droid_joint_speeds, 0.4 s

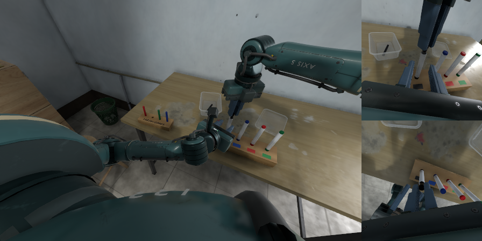R joints 101 4 -100 68 -76 85 -152, 511 27 169, 0 0 -100, 56 -83 0, 12. L joints 31 28 -62 127 -16 -73 59, 472 37 128, 91 -24 -34, -26 -97 -1, 32. Torso joints 287. Base. Camera 101 36 496, 62 31 -72, 45 -89 0

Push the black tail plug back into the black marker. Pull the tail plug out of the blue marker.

[-0.04, 0.01, -0.02, 0.02, -0.03, -0.04, 0.01, 1.00, 0.00, 0.00, 0.00, 0.00, 0.00, 0.00, 0.00, 0.71, 0.000, 0.000, 0.000, 0.000]
